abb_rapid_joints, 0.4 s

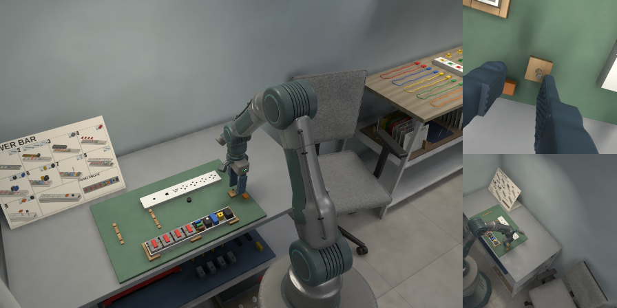R joints 10 27 114 1 37 85, 520 -83 867, 3 1 -100, 99 -10 3, 36. Torso joints 112. Base. Camera -285 532 1862, 62 -46 -64, -59 -81 1
MoveAbsJ [10.0,26.8,114.0,1.2,37.1,84.8], vmax, fine, tool0;
g_MoveTo 35.7;
Set_torso [112.0];
Set_base [0.0,0.0,0.0];

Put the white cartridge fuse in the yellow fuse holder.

MoveAbsJ [9.9,27.4,113.6,0.2,37.0,85.6], vmax, fine, tool0;
Set_base [0.2,-0.2,0.0];
